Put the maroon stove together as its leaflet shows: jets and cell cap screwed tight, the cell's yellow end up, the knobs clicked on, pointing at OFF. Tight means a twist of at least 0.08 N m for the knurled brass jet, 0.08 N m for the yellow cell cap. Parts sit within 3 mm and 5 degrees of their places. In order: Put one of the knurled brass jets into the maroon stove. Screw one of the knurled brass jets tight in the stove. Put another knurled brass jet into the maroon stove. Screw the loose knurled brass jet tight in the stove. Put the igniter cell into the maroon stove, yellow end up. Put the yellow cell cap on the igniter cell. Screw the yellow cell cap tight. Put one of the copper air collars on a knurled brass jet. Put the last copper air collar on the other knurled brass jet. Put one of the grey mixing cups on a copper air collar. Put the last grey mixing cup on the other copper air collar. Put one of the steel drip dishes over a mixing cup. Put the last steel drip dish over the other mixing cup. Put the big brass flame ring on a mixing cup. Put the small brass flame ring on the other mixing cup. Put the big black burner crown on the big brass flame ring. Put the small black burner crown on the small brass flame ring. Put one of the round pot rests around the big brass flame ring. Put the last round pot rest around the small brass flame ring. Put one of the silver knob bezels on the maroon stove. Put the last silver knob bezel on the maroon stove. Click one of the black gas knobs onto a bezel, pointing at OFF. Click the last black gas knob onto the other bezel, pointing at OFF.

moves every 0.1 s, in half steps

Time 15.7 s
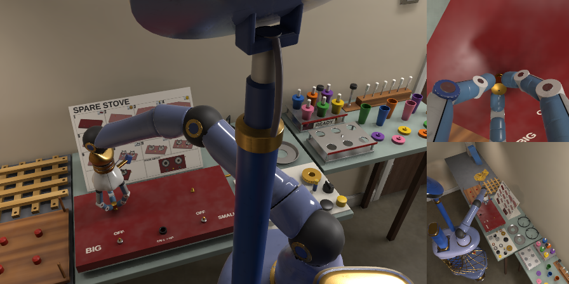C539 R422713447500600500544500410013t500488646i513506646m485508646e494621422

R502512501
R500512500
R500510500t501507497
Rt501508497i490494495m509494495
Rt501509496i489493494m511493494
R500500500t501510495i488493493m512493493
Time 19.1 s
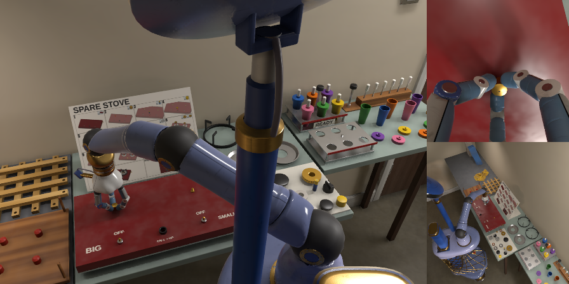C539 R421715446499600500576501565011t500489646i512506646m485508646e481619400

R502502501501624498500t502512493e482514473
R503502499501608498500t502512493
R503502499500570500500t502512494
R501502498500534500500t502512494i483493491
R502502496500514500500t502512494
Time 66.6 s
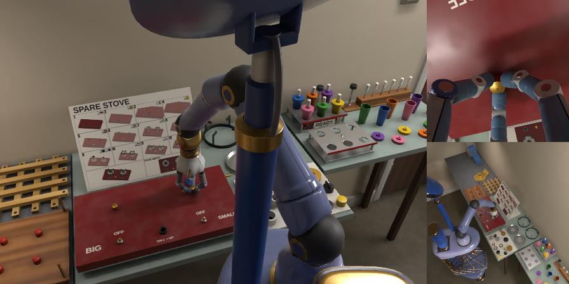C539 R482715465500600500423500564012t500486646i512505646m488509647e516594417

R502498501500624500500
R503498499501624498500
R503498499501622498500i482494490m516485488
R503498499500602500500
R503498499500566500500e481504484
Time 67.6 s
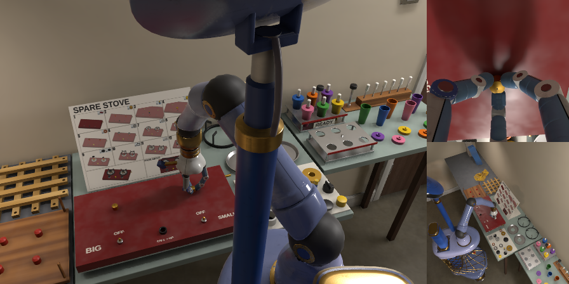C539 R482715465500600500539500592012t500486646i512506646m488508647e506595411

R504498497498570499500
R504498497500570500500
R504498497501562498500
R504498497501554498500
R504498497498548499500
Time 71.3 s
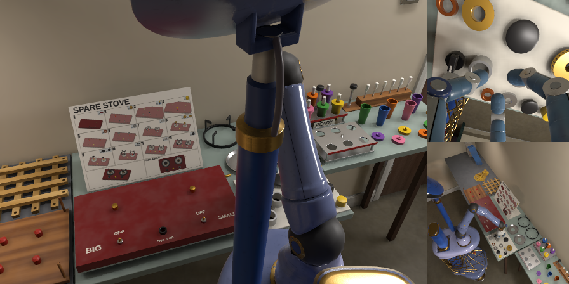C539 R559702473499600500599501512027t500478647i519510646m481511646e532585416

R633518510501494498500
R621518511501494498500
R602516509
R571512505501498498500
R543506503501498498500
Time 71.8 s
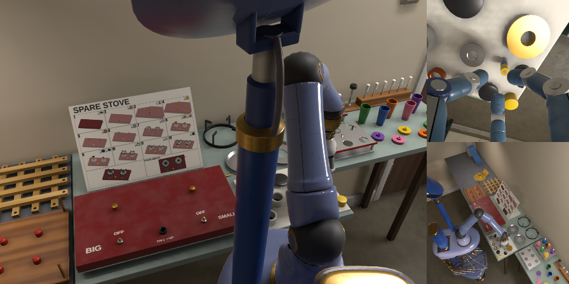C539 R585707475500600500599500515027t500478647i519510646m481511646e546591426

R519504502
hold
R500500500500500500500
hold
hold
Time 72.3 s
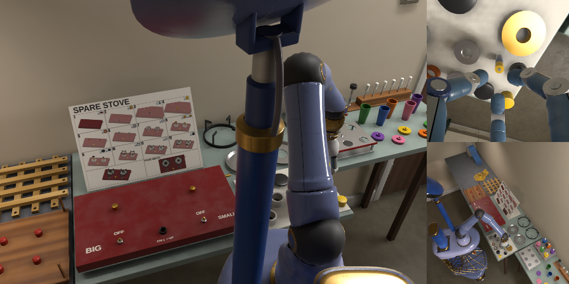C539 R587707476500600500599500516027t500478647i519510646m481511646e547592427

R502512501
R502526501
R502540501
R500546500t500504499i498499500m502499500
R500538500t500506499i496498500m504498500
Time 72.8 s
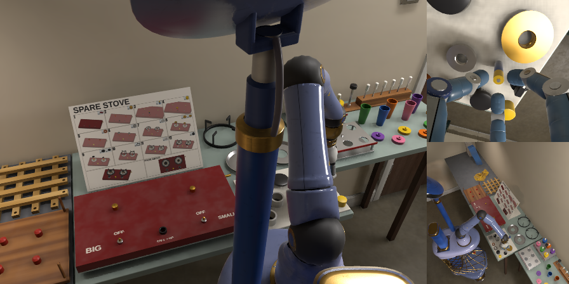C539 R587716476500600499599500516025t500480647i518510646m482510646e548595431

R500526500
R500512500t500504500i496498500m504498500
Rt500504500i496498500m504498500
Ri496498500m504498500
Rt500504500i496498500m504497500
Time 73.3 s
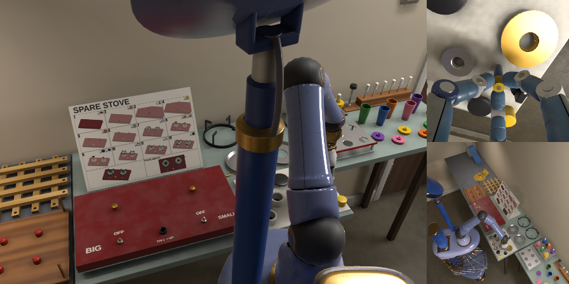C539 R587718476500600500599500516012t500487646i513507647m488507647e549597433

Rt500504500i496498500m504497500
Rt500502499i497498498m503498498
Rt500504497i493496495m507496495
Rt500508495i489494493m511494493
hold
hold
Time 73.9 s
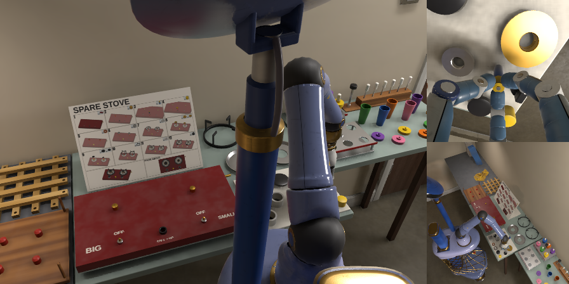C539 R587718476500600500599500516009t500488646i511506646m489506646e549597433

R495488497t500507497
R484476492
R459464483
R432458474
R406458464500498500500
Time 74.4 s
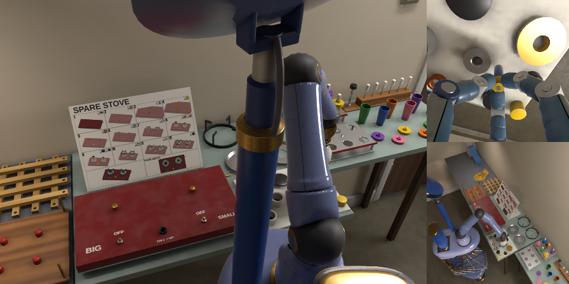C539 R579711473500600500599500516009t500488646i511506646m489506646e544591426

R388460455
R379466451498498499500e440460427
R378468450e445466425
R377472452497498501500e456470426
R376474449497498501500
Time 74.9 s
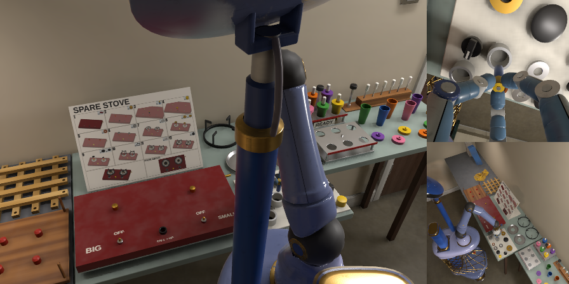C539 R552703462501600501599499517009t500488646i511506646m489506646e531580406

R376478449497498501500
R375480451497498501500
R375480451
R376482449500498500500
R376484449
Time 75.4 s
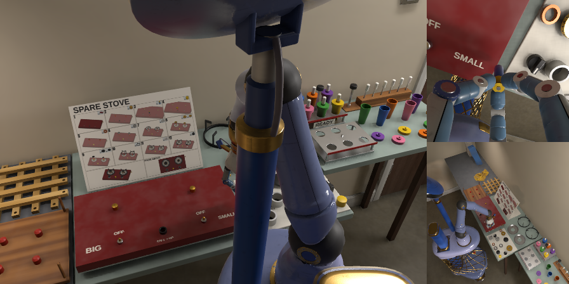C539 R516697447501600500598499519009t500488646i511506646m489506646e525576390

R375484451499498502500
R375486451497498501500
R376488449e458512467
R374492448499498502500
R375494451
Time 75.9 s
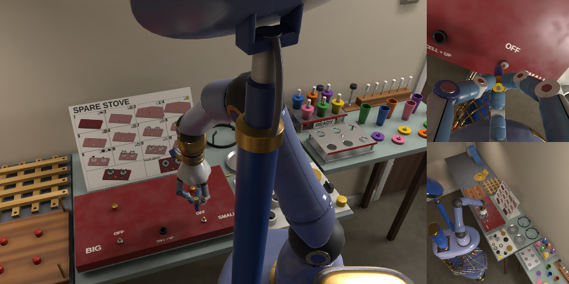C539 R483694433501600500598499521009t500488646i511506646m489506646e516578380

R389498458499498502500
R408504465
R437508474
R464510487
R485508495
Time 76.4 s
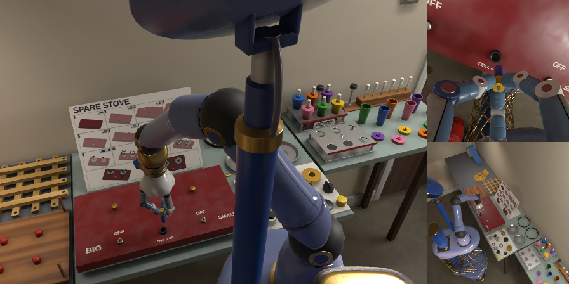C539 R462695424501600500598499522009t500488646i511506646m489506646e506583376

R496504498
hold
Rt500507496i491494495m510495495
hold
hold
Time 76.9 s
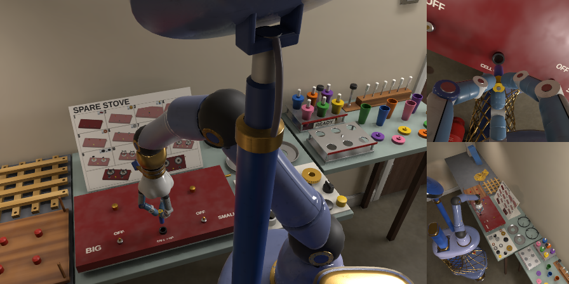C539 R461695424500600500598500522009t500488646i512506646m489507646e506583377

hold
R501500503
hold
R500500500
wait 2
R500512500
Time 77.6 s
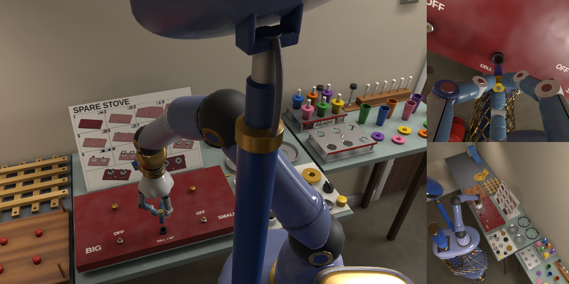C539 R461696424500600500598500522009t500488646i512506646m489507646e506583377

R500526500
R498536499
R500538500
R500534500
R500528500
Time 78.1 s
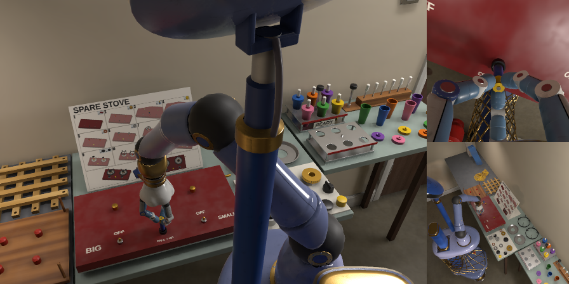C539 R461703424500600500598500522009t500488645i512506646m489507646e501587378

R500524500
R500524500
R500524500
R501524498
R501522498
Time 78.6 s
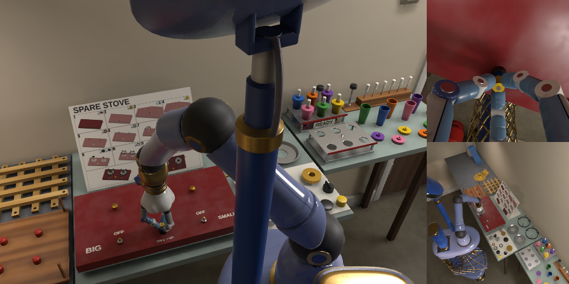C539 R461711424500600500598500522009t500488645i512506646m489507646e498590380

R502516501
R502508501
hold
R500500500
hold
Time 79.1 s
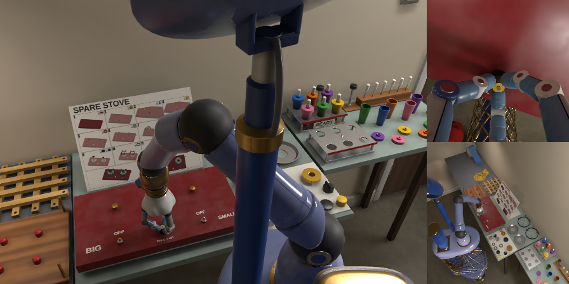C539 R461713424500600500598500522009t500488645i512506646m489507646e497591381

Rt500505497i493496496m507496496
R500500500500498500500t500502499i498499499m502499499
Rt500499500i501500500m499500500
Rt500499500i501501500m499501500
R500496500t500498500i502501500m499501500
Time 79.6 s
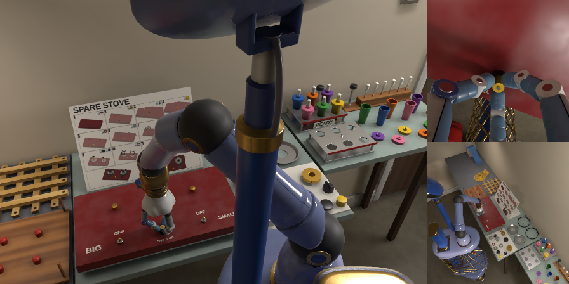C539 R461713424500600500597500522012t500487646i513507646m487507646e497591381

R504486500t500498500i502501500m498501500
R513474502500498500500t500494500i505503500m495503500
R536462508500490500500t500489500i510506500m490506500
R566458516500482500500t500487500i510506500m489506500
R597464524500474500500t500491501
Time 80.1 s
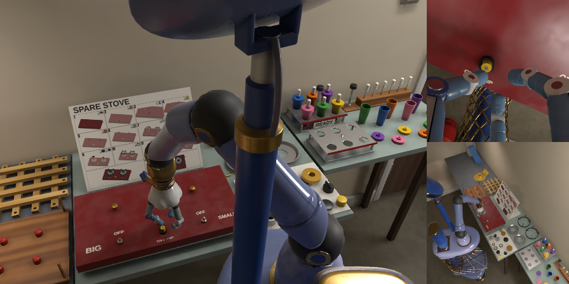C539 R466707426500600500596500527028t500478646i520511646m481511646e504585381

R618474528500468500500
R628484530500466500500
R631492532501464498500t500499500
R633498533499464497500
R633502533499464497500
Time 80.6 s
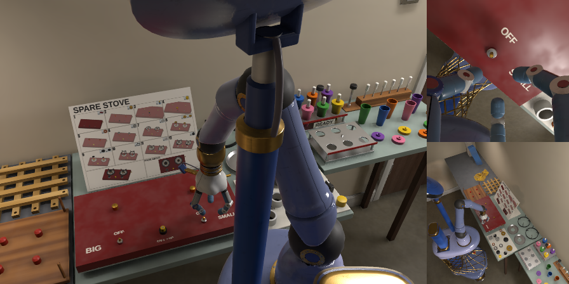C539 R501702434499600500583500556042t500471647i525514646m475514646e523576387

R631506532500464500500
R631510532501464498500
R631510532501464498500
R631512532501464498500
R633514533501464498500
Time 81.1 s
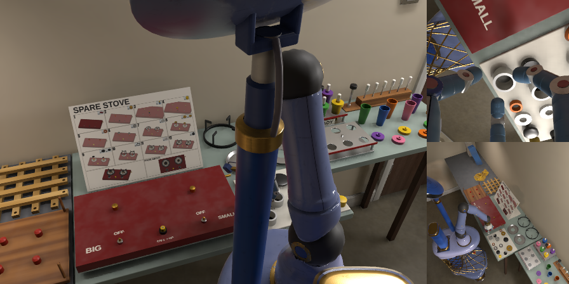C539 R535704443499600500560501580042t500471647i525514646m475514646e536575395

R634516531501464498500
R633516533501466498500
R633516533501466498500
R633518533501464498500
R633520533501464498500e555528557
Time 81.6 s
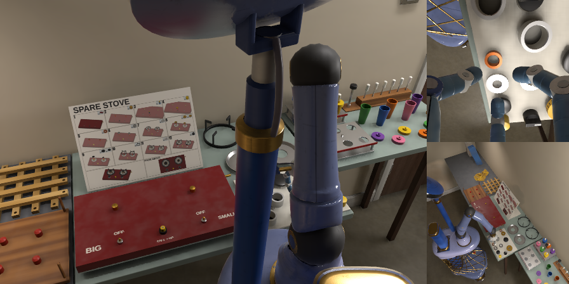C539 R569708451499600500532501595042t500471647i525514646m475514646e549579409

R631520532501464498500
R628520530501466498500
R616518527503470499500
R598516523503474499500
R570512516501482498500
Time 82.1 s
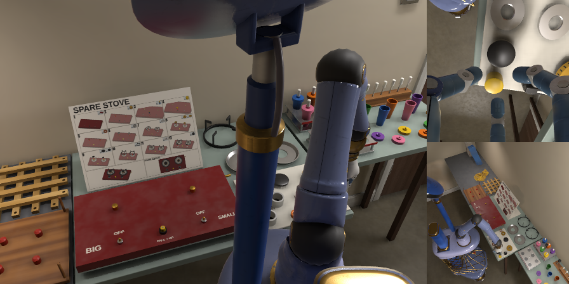C539 R598713458499600500506500600042t500471647i525514646m475514646e566587420

R541508511501488498500
R520504505
R505500503
hold
hold
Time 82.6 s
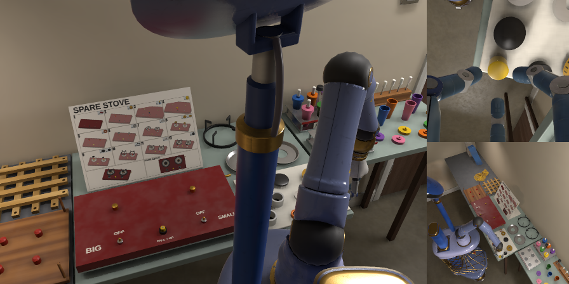C539 R605714460500600500498500600042t500471647i525514646m475514646e569589421

R502512501
R502526501
R501540503
R500546500t500503500i498499500m502499500
R500540500t500505500i497498500m504498500
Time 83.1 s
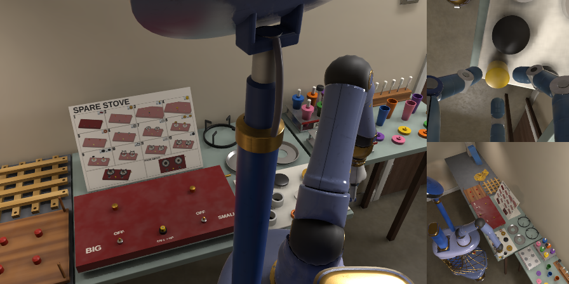C539 R606722460500600500499500600041t500471647i525514646m475514646e572593425

R500526500t500505500i497498500
R500512500t500505500i496498500m504498500
Rt500505500m504498500
Rt500505500i496498500m504498500
Rt500499500i501501500m504498500
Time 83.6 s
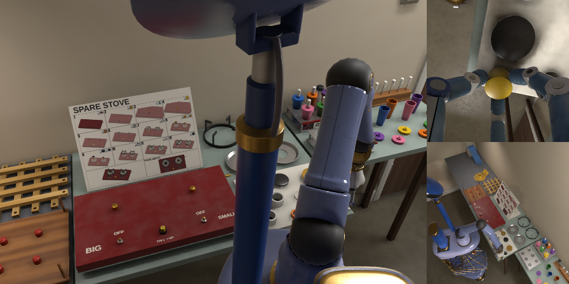C539 R606725460500600500499500600029t500479647i520512647m480511647e573595427

Rt500502499i497498499m503498499
Rt500507497i492495496m508496496
Rt500511496i487493495m511494495
Rt500508497i490495496m508495496
R500498500m508495496
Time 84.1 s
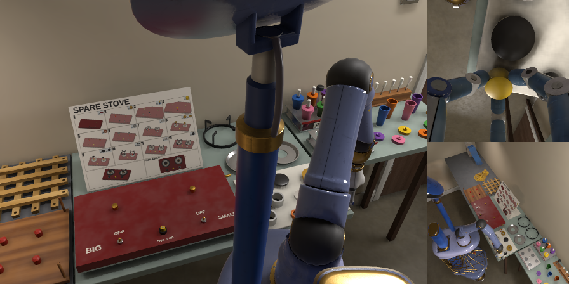C539 R606725460500600500499500600027t500480646i519511646m481511646e573595427

R500486500i491494496
R495472497500496500500m509495496
R470460492500480500500t500508497i490494496
R443454486500460500500m510495495
R408456478500438500500t500509496i489493495m511494495
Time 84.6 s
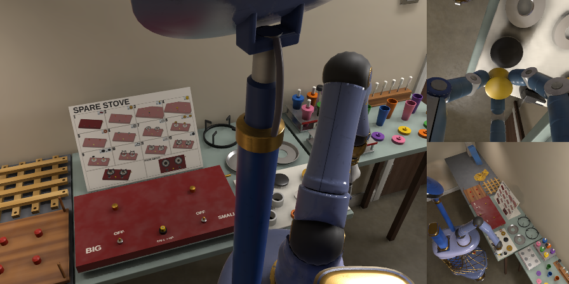C539 R598717458500600501479499598027t500480646i520511646m482511646e569589421

R385462471500422500500t500510496i488492494m512493494
R372470470498414499500i487492494
R371474469498410499500
R368478470500410500500
R369480468499410502500
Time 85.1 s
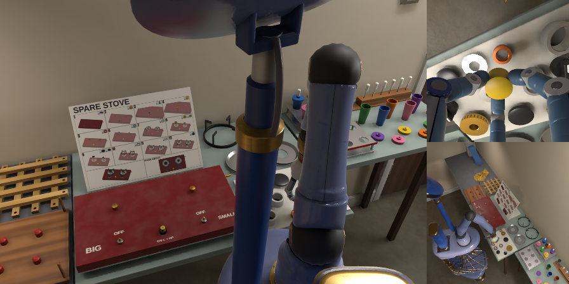C539 R564709450501600501416500554026t500480646i519511646m482511646e556578407

R369482468497410501500
R369484468497408501500
R366486469499408502500
R366486469499410502500
R367488467499410502500
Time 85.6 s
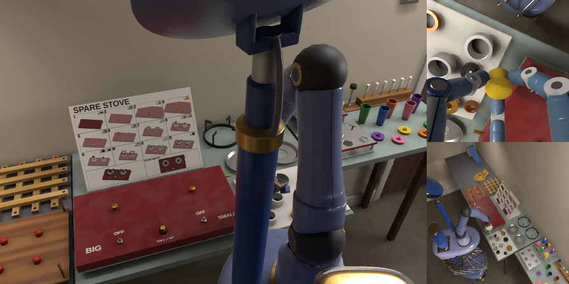C539 R529705441501600501403501475026t500480646i519511646m482510646e547574399

R366488469499410502500
R368488470499410502500e460504501
R366490469499408502500e457508506
R364492468499408502500
R366492469497410501500
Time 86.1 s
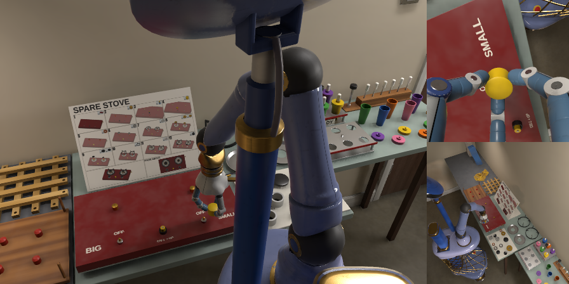C539 R495703432501600501453501412026t500480646i519511646m482510646e536576399

R366490469497410501500
R371492469499412502500
R383494471499420502500
R400494477499434502500
R430496484498454504500
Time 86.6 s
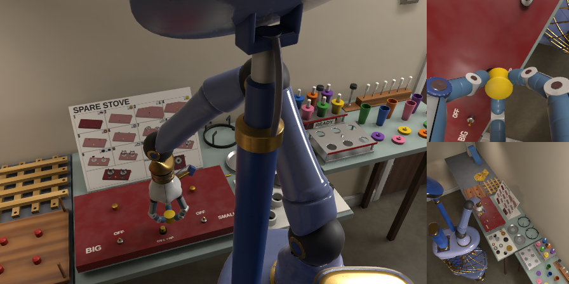C539 R465701425501600500521500402026t500480646i519511646m482510646e524583406

R458498491498470504500
R481498498
R494500499
R498500499502500501500
hold
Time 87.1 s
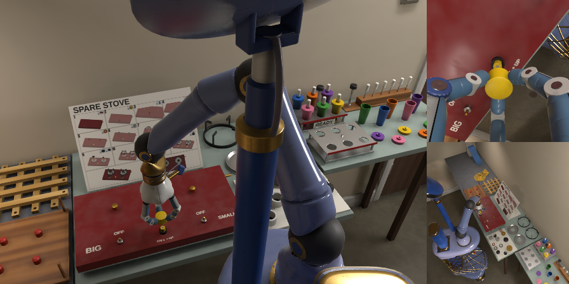C539 R461701424500600500530500405026t500480646i519511646m482510646e522585408

hold
R502512501
R501526503
R499536502
R499540502
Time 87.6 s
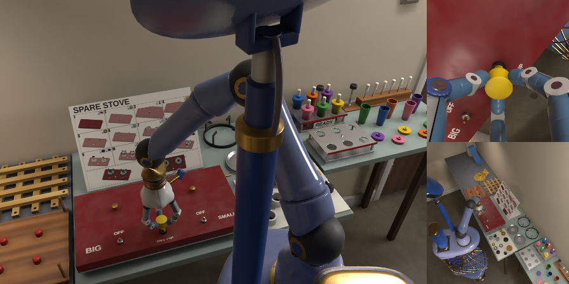C539 R461706424500600500530500405026t500480646i519511646m482510646e519587410

R500536500
R501528498
R501522498
R500518500
hold
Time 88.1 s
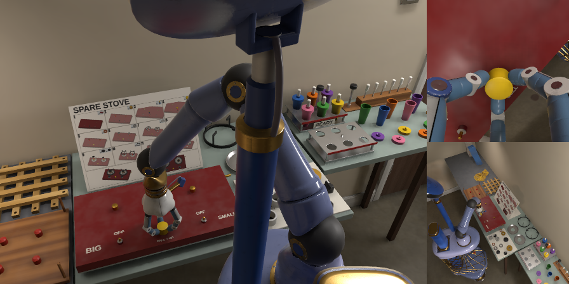C539 R461713424500600500530500405026t500480646i519511646m482510646e516590412

R500502500
hold
hold
R500502500499530502500t500512495i484491492m515492493
R500502500499562502500t500513494i483491491m516492492
R500502500500592500500e481494471
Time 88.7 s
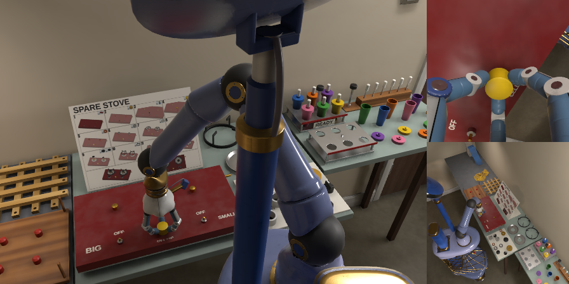C539 R461713424499600500510500400026t500480646i519511646m482511646e515589411

R500502500500612500500
R500502500500622500500
R500502500500624500500
R500502500500624500500
R501502498499626502500
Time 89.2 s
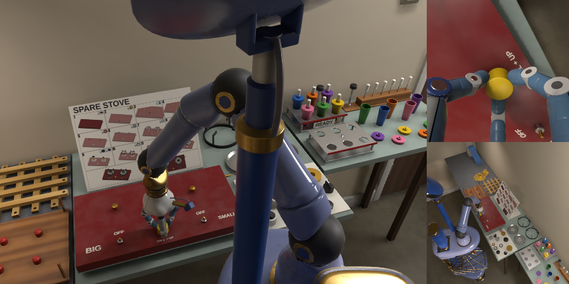C539 R461713424500600500418500442026t500480646i519511646m482511646e510588403

R501502498499626502500e475498464
R500502500500626500500
R498502499501624498500
R498502499500624500500
R498502499500624500500
